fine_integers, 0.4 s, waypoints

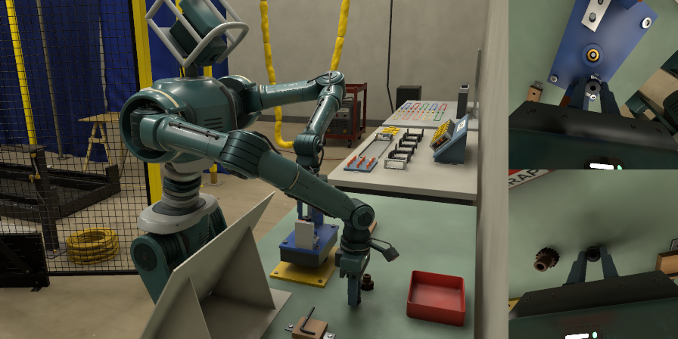R 541 -152 838, 0 -1 -100, 1 -100 1, 26. L 358 40 942, 0 0 -100, -96 -29 0, 25. Base. Camera 755 -1127 1434, -41 87 -27, 91 42 -3
54118,-15229,83825,31361,83,61,2571,35762,3973,94183,25201,-18675,-25,2533,0,0,0

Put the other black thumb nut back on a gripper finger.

54133,-15211,83827,31404,-84,-44,21,35758,4090,94125,13651,-28276,6,21,63,-3,-5
